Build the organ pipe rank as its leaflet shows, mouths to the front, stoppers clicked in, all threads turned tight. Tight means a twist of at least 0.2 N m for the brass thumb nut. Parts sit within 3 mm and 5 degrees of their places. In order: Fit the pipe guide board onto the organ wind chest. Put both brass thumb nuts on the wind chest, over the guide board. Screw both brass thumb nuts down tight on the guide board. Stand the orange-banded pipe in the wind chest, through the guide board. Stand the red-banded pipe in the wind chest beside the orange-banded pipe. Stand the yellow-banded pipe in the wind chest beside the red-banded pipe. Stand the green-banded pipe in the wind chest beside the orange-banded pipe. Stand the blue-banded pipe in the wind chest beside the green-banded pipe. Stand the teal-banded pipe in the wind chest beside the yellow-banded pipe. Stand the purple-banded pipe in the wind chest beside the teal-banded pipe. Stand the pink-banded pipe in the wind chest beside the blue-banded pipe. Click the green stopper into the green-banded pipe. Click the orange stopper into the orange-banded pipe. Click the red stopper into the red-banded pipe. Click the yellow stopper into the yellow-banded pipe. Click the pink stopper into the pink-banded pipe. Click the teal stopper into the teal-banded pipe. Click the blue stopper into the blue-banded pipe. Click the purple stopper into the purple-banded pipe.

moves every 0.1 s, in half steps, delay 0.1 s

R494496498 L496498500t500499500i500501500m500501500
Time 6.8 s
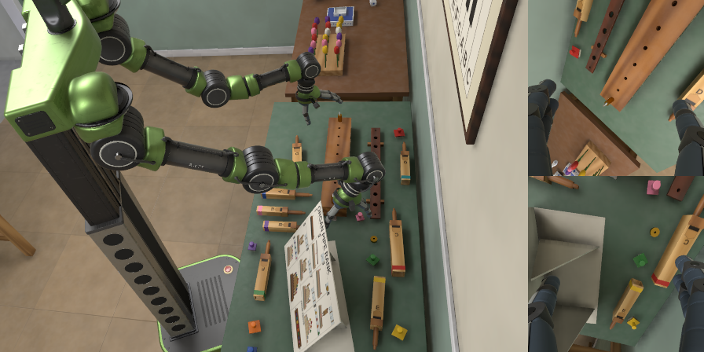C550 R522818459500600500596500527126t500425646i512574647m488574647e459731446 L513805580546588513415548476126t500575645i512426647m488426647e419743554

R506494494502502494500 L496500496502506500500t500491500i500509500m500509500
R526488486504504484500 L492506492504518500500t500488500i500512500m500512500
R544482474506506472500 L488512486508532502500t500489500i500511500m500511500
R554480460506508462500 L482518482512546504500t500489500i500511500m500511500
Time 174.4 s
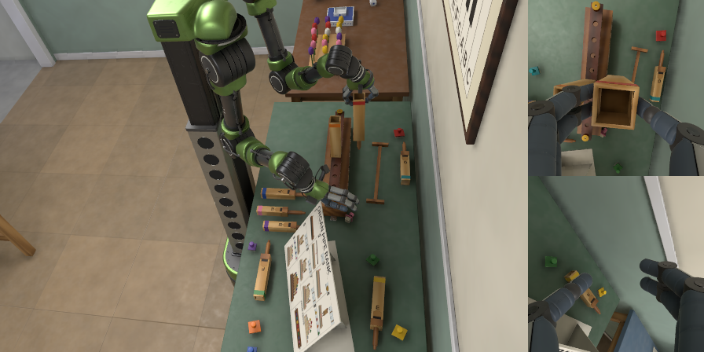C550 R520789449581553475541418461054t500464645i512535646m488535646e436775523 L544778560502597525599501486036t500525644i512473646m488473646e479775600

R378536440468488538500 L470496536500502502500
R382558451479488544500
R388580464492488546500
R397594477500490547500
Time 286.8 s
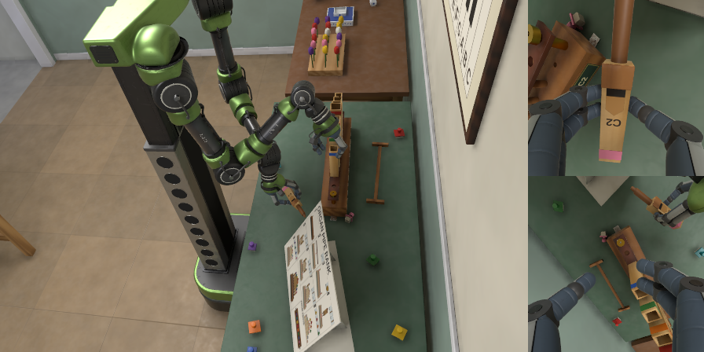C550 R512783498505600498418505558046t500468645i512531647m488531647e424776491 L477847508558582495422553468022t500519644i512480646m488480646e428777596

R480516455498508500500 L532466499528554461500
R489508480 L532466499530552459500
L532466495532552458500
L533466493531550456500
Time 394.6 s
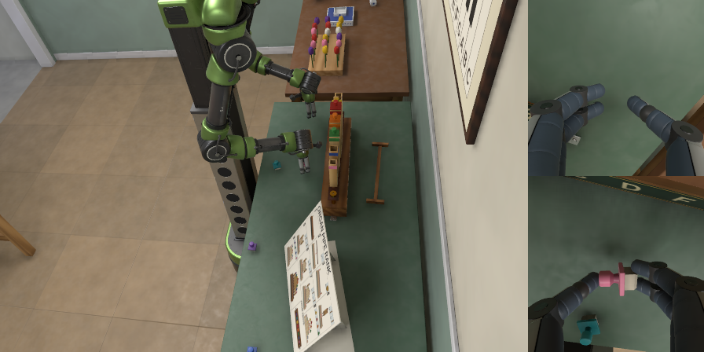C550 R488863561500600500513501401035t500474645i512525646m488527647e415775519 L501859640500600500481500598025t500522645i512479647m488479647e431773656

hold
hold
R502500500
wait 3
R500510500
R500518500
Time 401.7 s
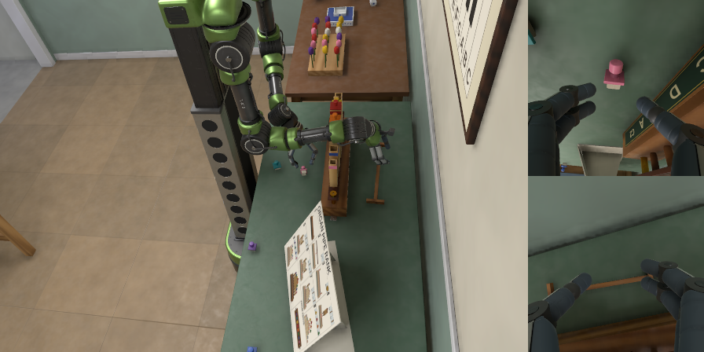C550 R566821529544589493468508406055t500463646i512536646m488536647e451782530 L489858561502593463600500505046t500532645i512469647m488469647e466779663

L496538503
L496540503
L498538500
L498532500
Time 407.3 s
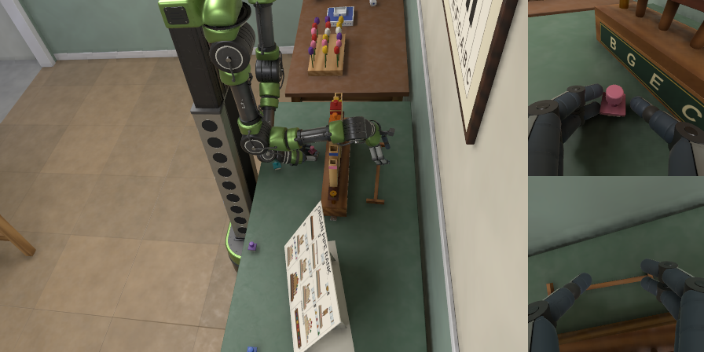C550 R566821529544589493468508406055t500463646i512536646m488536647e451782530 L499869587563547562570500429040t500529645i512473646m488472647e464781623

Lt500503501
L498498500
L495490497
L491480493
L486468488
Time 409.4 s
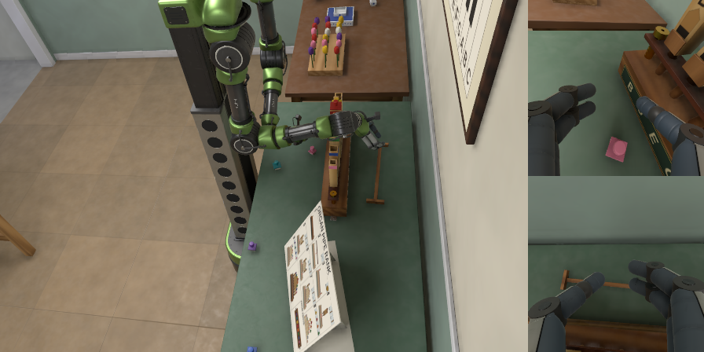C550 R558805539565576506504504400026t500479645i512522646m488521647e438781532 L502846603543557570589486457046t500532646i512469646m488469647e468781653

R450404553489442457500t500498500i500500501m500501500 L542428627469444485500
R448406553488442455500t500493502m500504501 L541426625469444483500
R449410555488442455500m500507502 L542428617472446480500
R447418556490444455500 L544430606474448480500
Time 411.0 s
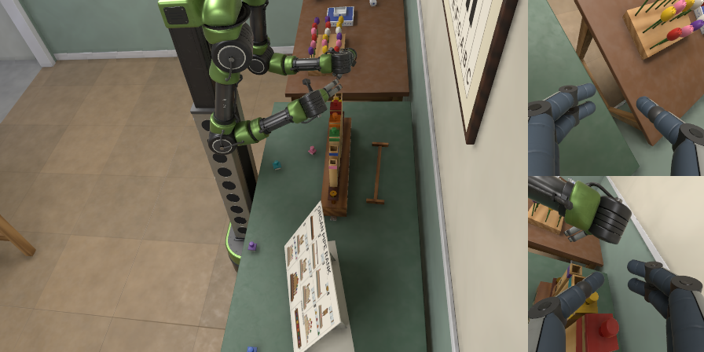C550 R522778579554525580567429477026t500478645i512521647m488521646e421778530 L543817660487583554563464569046t500532646i512469646m488469647e457781642

R448572527453452472500 L542486535493480495500
R449576523453452472500 L521492517
R452578518453450475500
R454580514453450475500
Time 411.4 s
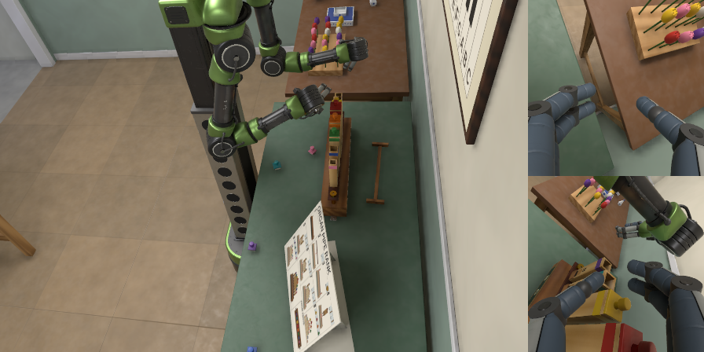C550 R513791585537539584554417515026t500478645i512521647m488521646e420777525 L552815667482586548551467579046t500532646i512469646m488469647e468782639

R457580511452450478500 L498498500502500500500
R463582508452448480500
R469584507452448482500
R472586505452448482500
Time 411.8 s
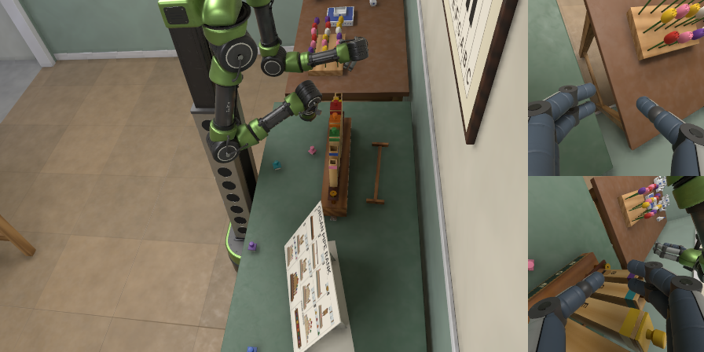C550 R505805587519558579533420551026t500478645i512521647m488521646e423778520 L552814667482586548551466579046t500532646i512469646m488469647e469782639

R476586504452448482500
R480584503453446484500 L498500500
R487584504453446484500
R490584504453446484500
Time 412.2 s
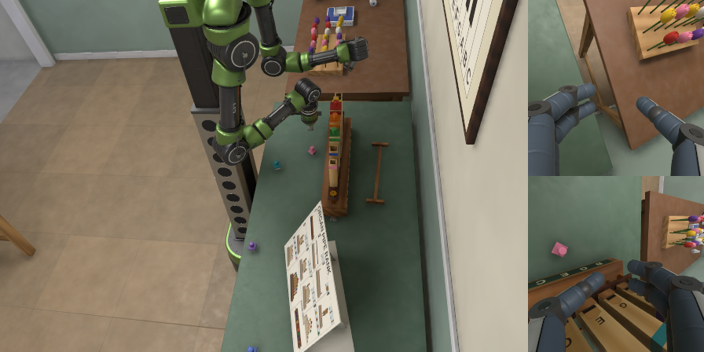C550 R501820587503577564505436577026t500478645i512521647m488521646e429779517 L552814667482586548551466579046t500532646i512469646m488469647e469782639

R494584503453446484500
R496582503453446484500
R499580504455448483500
R499578504455448483500
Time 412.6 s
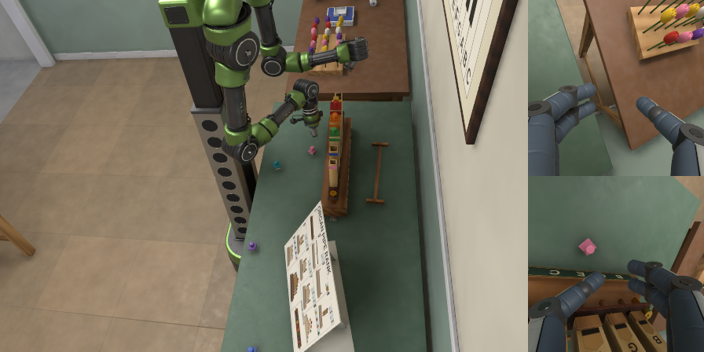C550 R500835587494592540473460588026t500478645i512521647m488521646e438781519 L552815667482586548551466579046t500532646i512469646m488469647e469782639

R499572504457450483500
R499564506461454484500
R499556506467460485500
R499546504472466489500
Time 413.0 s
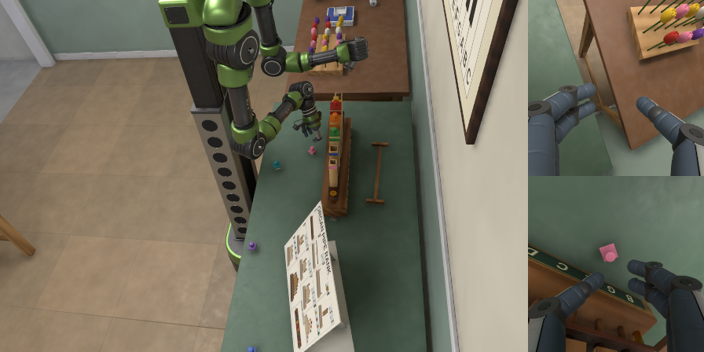C550 R500848587495599513445486582026t500478645i512521647m488521646e444782524 L552815667482586548551466579046t500532646i512469646m488469647e469782639

R498530502482478491500
hold
hold
hold
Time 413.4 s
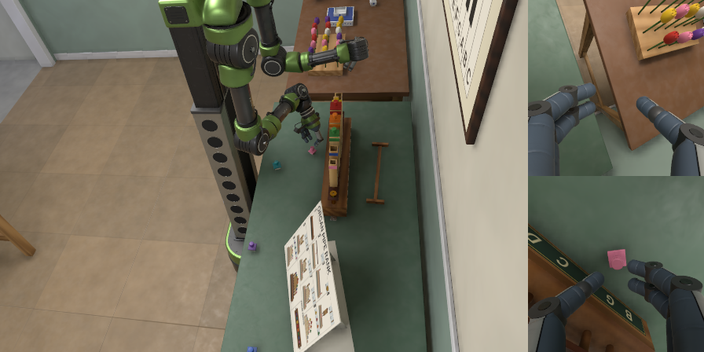C550 R500854588500600500433500574026t500478645i512521647m488521646e447782527 L552815667482586548551466579046t500532646i512469646m488469647e469782639

R498500500500500500500
hold
L498498498
hold
hold
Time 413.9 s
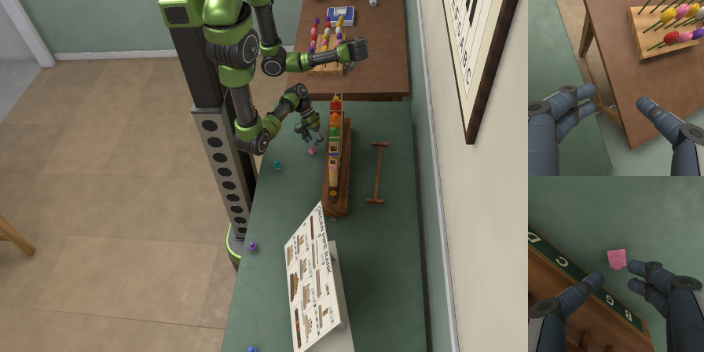C550 R500854588500600500432500574026t500478645i512521647m488521646e447782527 L552815667482586548551466579046t500532646i512469646m488469647e469782639

R498518498 L496482499
R496534499500498500500 L496468499
R496546499 L496452499
R496542499500496500500 L498446500
R496536499 L498446500
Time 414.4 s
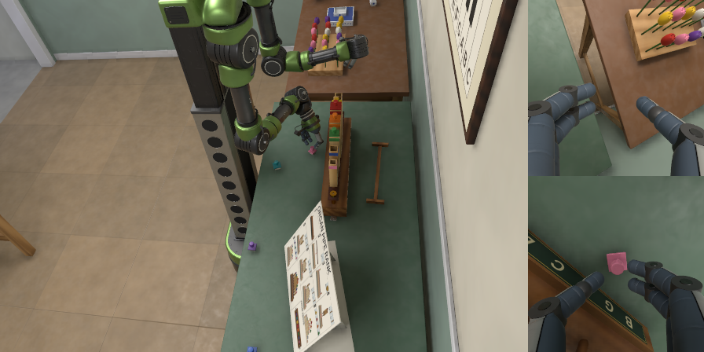C550 R500859588500600500432500573026t500478645i512521647m488521646e447782528 L552811667482586548551466579046t500532646i512469646m488469647e469782639

R496528499t500504500i500495500m500497500 L498452500
R498522498m500496500 L498466498
R498514498t500505500i500495500
R498508500t500505500i500494500m500496500
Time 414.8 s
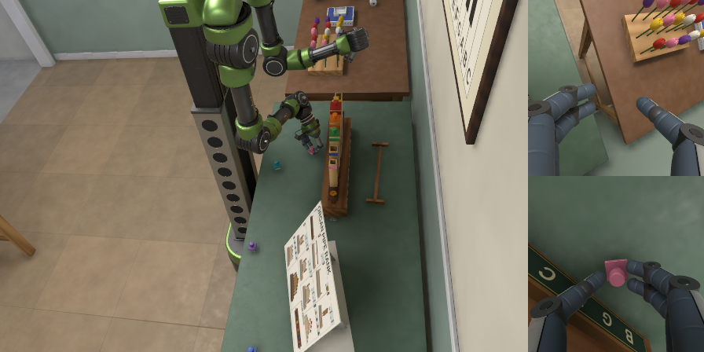C550 R500865588500600500431500572020t500481645i512518647m488518646e448782529 L552802667482586548551466579046t500532646i512469646m488469647e471782638

Rt500505500m500496500
Rm500496500
Ri500498499m500499500
Rt500505498i500495498m500497499
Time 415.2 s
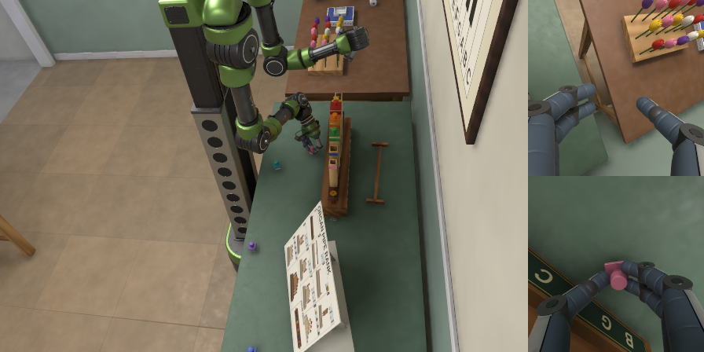C550 R500865588500600500431500572011t500485646i512514647m488514646e448782529 L552802667482586548551466579046t500532646i512469646m488469647e471782638

Rt500509496i500492497m500495498
R498494498t500509495i500492497m500494497
R498486498t500509496i500491497m500493497
R498474498t500508497
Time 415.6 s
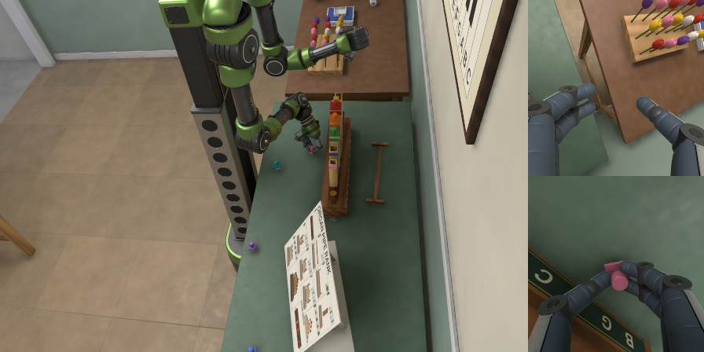C550 R500865588500600500431500572008t500488644i512512646m488513646e448782529 L552802667482586548551466579046t500532646i512469646m488469647e471782638

R500460502500498500500
R502426512502488498500
R506390523503478495500
R507362531503468493500
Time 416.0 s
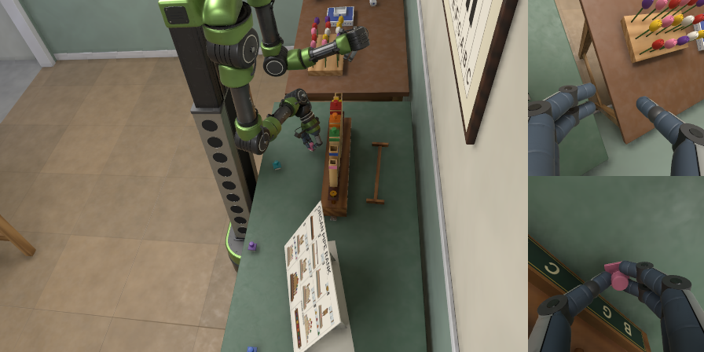C550 R500857589500600501429500570008t500488644i512512646m488513645e447782527 L552802667482586548551466579046t500532646i512469646m488469647e471782638

R510352533501466494500
R512350534501466496500
R516352534501466496500
R522352535501468496500
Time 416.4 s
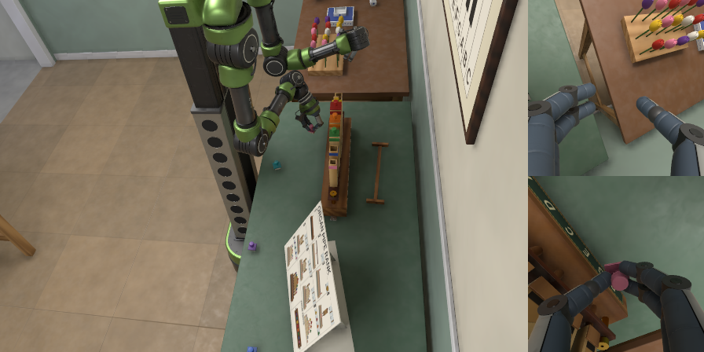C550 R502835594503600502418501557008t500488644i512512646m488513645e446782526 L552802667482586548551466579046t500532646i512469646m488469647e471782638

R530352531499468496500
R543354527500470498500
R554360521500472498500
R575374512502474500500
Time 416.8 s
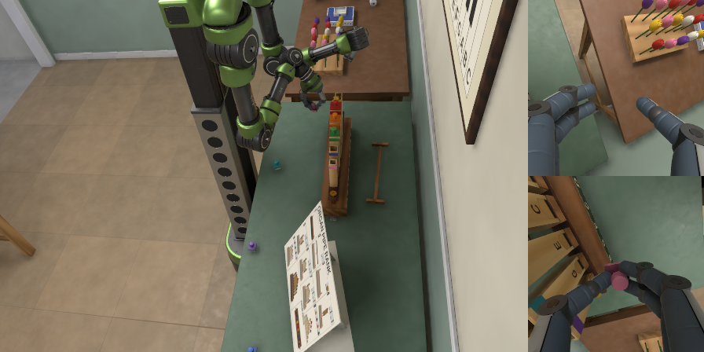C550 R507811599504600503409503541008t500488644i512512646m488513645e450782532 L552802667482586548551466579046t500532646i512469646m488469647e471782638

R596392502504476499500
R618422490506482501500
R634448479509486503500
R643472470
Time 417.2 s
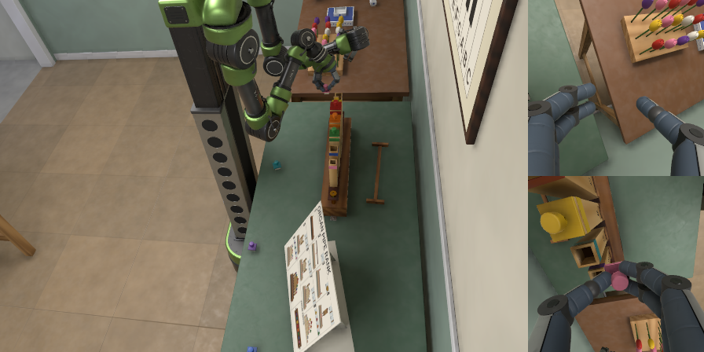C550 R522792601503600506404502527008t500488644i512512646m488513645e458781543 L552802667482586548551466579046t500532646i512469646m488469647e471782638

R646484465506492499500
R647488469502494500500
R648488477496494499500
R648480487492496501500
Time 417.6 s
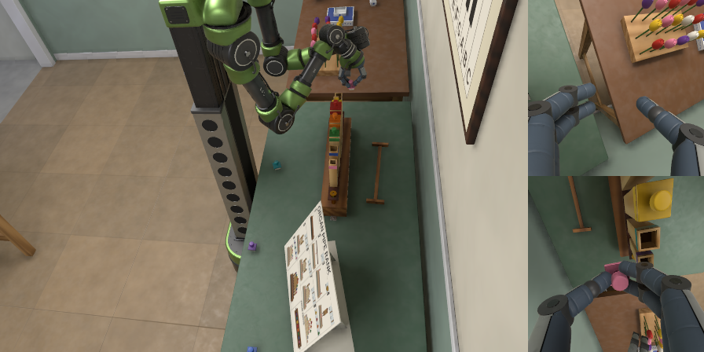C550 R547788596501600509403499522007t500488644i512511646m488513645e471777549 L552802667482586548551466579046t500532646i512469646m488469647e471782638

R647476495490494502500
R639472497490494502500
R627472497490494500500
R605474494492496499500
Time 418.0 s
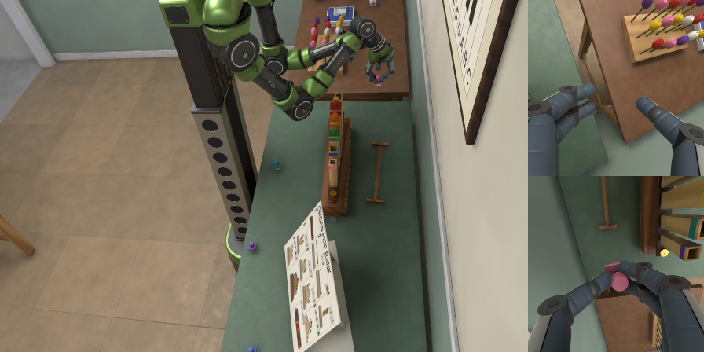C550 R575784594498600503402498519007t500488644i512511646m488513645e494766557 L552802667482586548551466579046t500532646i512469646m488469647e471782638

R581480497496496499500
R548486498
hold
R504496499500500498500
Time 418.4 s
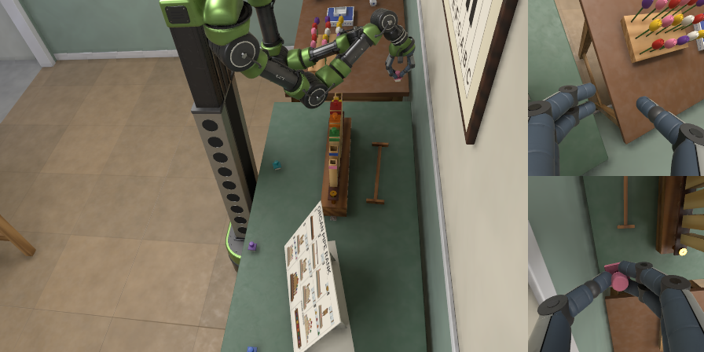C550 R588781593498600500401498516007t500488644i512511646m488513645e502760559 L552802667482586548551466579046t500532646i512469646m488469647e471782638

hold
hold
hold
hold
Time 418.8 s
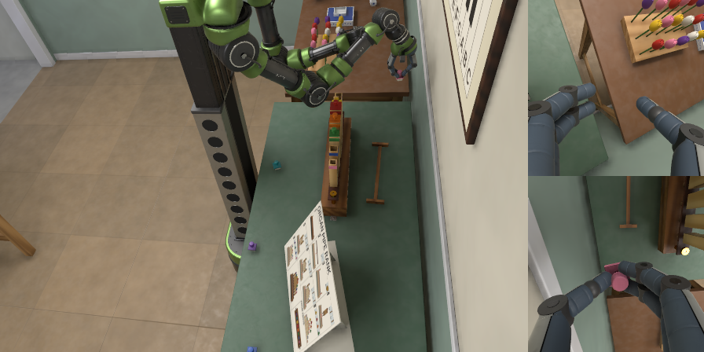C550 R589781594499600500401499516007t500488644i512511646m488513645e502760559 L552802667482586548551466579046t500532646i512469646m488469647e471782638

R495500497
hold
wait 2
R496496499
R496488499e502490500 L498490498e502490500
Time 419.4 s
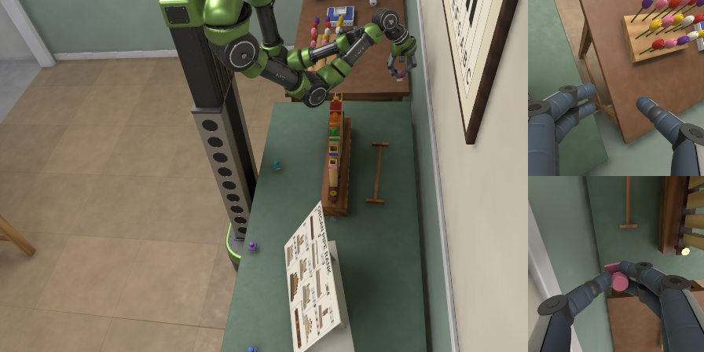C550 R588781593499600500401499517007t500488644i512511646m488513645e502760559 L552802667482586548551466579046t500532646i512469646m488469647e471782638

R498476498e502478500 L498478498e502478500
R498468498e502468500 L498468498e502470500
R498474498e502472500 L498472498e502474500
hold
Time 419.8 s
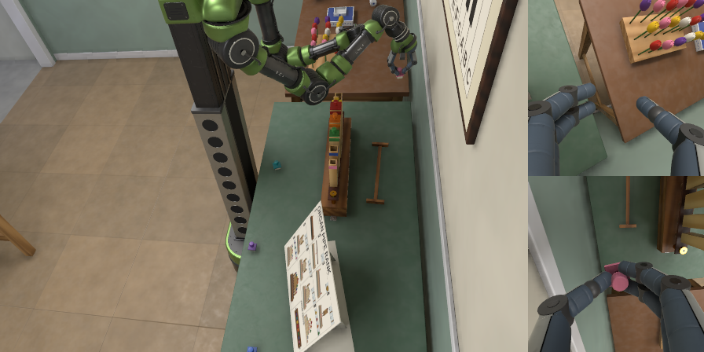C550 R588777593499600500401499517007t500488644i512511646m488513645e502757559 L552799667482586548551466579046t500532646i512469646m488469647e471779638

hold
hold
L498498498
hold
hold
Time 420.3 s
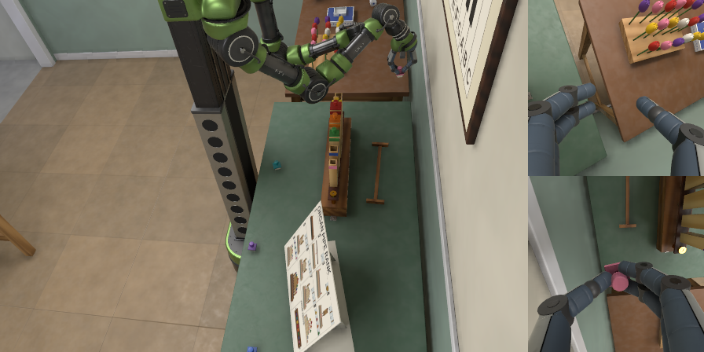C550 R588776593499600500401499517007t500488644i512511646m488513645e502755559 L552797667482586548551466579046t500532646i512469646m488469647e471777638

B499498500
B495493500
B490485500
B484476500
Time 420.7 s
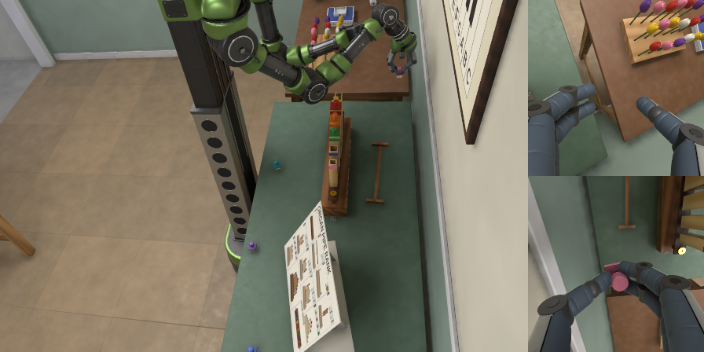C550 R587777592498600500401499517007t500488644i512511646m488513645e499755556 L551798665482586548551467579046t500532646i512469646m488469647e468777636

B479468500
B473461500
B469455500
B466449500
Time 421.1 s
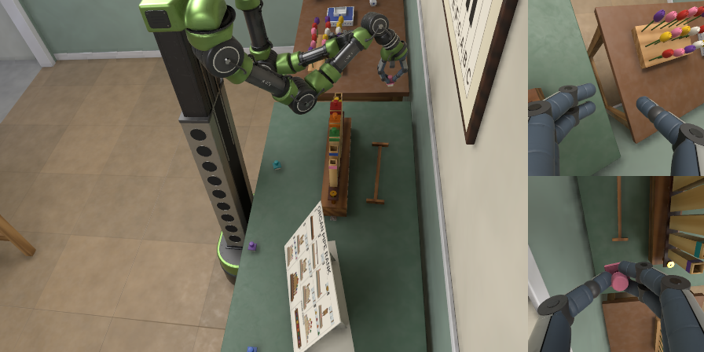C550 R573776577499600500401499517007t500488644i512511646m488513645e486756543 L537797651482586548551466579046t500532646i512469646m488469647e455777623

Rt500507498m500493498 B464445500
B462443500
B460441500
B459440500
